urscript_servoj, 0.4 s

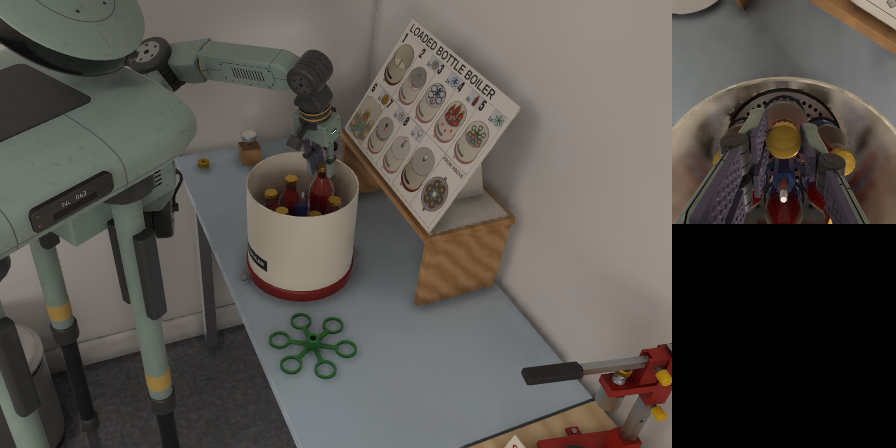R joints -46 106 66 124 77 98 99, 616 -121 978, 24 0 -97, -1 -100 0, 26. Torso joints 610. Base. Camera -390 -830 1810, 65 43 -63, 59 -81 6
servoj([-0.8081, 1.8431, 1.1525, 2.1700, 1.3504, 1.7125, 1.7298])
rq_move(199)
set_torso([0.610])
set_base([0.000, 0.000, 0.0000])

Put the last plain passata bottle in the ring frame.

servoj([-0.8163, 1.8002, 1.2296, 2.2273, 1.4229, 1.6648, 1.7035])
rq_move(218)
